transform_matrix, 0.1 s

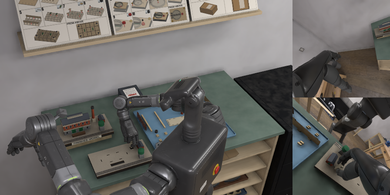R 422 -227 53, 0 3 -100, -89 46 1, 14, tips 16 32 124, 24 61 125, 6 60 125, -10 42 57, -21 40 53. L 382 396 501, 0 0 -100, -100 0 0, 96, tips 15 12 123, 21 -106 124, 4 -106 125, -13 -107 122, -28 -104 102. Base. Camera -453 952 1454, 45 -66 -60, -82 -57 1
right matrix: -0.455 -0.890 0.001 0.422 -0.890 0.455 0.026 -0.227 -0.024 0.011 -1.000 0.053; gripper: 0.014; thumb: 0.016 0.032 0.124; index: 0.024 0.061 0.125; middle: 0.006 0.060 0.125; ring: -0.010 0.042 0.057; little: -0.021 0.040 0.053
left matrix: 0.001 -1.000 -0.004 0.382 -1.000 -0.001 -0.003 0.396 0.003 0.004 -1.000 0.501; gripper: 0.096; thumb: 0.015 0.012 0.123; index: 0.021 -0.106 0.124; middle: 0.004 -0.106 0.125; ring: -0.013 -0.107 0.122; little: -0.028 -0.104 0.102
base: 0.000 0.000 0.000

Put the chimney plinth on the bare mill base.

right matrix: -0.436 -0.900 0.003 0.421 -0.899 0.436 0.030 -0.224 -0.028 0.011 -1.000 0.050; gripper: 0.000; thumb: 0.016 0.040 0.122; index: 0.023 0.057 0.124; middle: 0.006 0.056 0.124; ring: -0.010 0.041 0.057
left matrix: 0.001 -1.000 -0.003 0.382 -1.000 -0.001 -0.002 0.396 0.002 0.003 -1.000 0.501
